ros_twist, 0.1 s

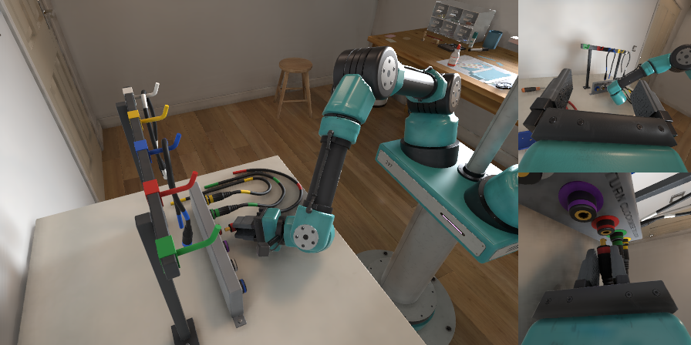R 741 -6 54, 80 -56 -23, 5 -32 95, 21. L 347 405 339, 85 -46 28, -47 -88 0, 94. Camera 864 480 665, -25 -72 -65, -94 33 1

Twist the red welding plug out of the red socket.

right_twist: {linear: {x: -0.004, y: 0.000, z: -0.018}, angular: {x: 0.68, y: 0.05, z: -0.15}}
right_gripper: {position: 0.000}
left_twist: {linear: {x: 0.000, y: 0.000, z: 0.000}, angular: {x: 0.00, y: 0.00, z: 0.00}}
left_gripper: {position: 0.094}
